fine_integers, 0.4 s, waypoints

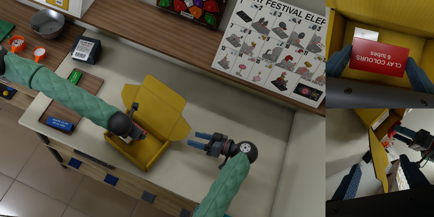R 834 -309 167, -20 91 -36, -85 2 52, 66. L 732 -83 114, 37 -1 -93, -3 -100 0, 89. Camera 350 -406 1281, 41 22 -89, 60 -80 8
83403,-30930,16693,-12904,18956,14551,6621,73191,-8324,11377,30794,-420,5969,8931

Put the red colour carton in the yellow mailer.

83458,-30887,16689,-12907,18959,14544,6621,72948,-14139,11121,30759,-419,6007,8261
